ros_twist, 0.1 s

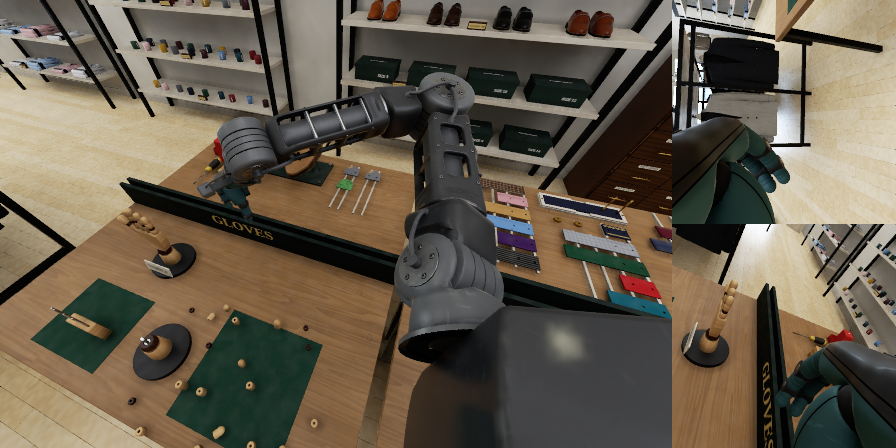R 422 -458 1123, 1 1 -100, 76 -65 0, 56, tips 15 11 124, 24 82 125, 6 82 125, -10 41 66. L 588 513 985, 53 48 -70, -67 74 -1, 58, tips 15 -10 124, 21 -83 125, 4 -83 125, -12 -84 122. Base. Head -85 49. Camera 167 -78 1531, 6 -66 -75, -100 -9 0

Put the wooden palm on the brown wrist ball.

right_twist: {linear: {x: 0.000, y: 0.000, z: 0.000}, angular: {x: 0.00, y: 0.00, z: 0.00}}
right_gripper: {position: 0.056}
right_thumb: {thumb_x: 0.000, thumb_y: 0.000, thumb_z: 0.000}
right_index: {index_x: 0.000, index_y: 0.000, index_z: 0.000}
right_middle: {middle_x: 0.000, middle_y: 0.000, middle_z: 0.000}
right_ring: {ring_x: 0.000, ring_y: 0.000, ring_z: 0.000}
left_twist: {linear: {x: 0.000, y: 0.000, z: 0.000}, angular: {x: 0.00, y: 0.00, z: 0.00}}
left_gripper: {position: 0.057}
left_thumb: {thumb_x: 0.000, thumb_y: 0.000, thumb_z: 0.000}
left_index: {index_x: 0.000, index_y: 0.000, index_z: 0.000}
left_middle: {middle_x: 0.000, middle_y: 0.000, middle_z: 0.000}
left_ring: {ring_x: 0.000, ring_y: 0.000, ring_z: 0.000}
cmd_vel: {linear: {x: 0.000, y: 0.000}, angular: {z: -0.66}}
head: {pan: 0.00, tilt: 0.00}
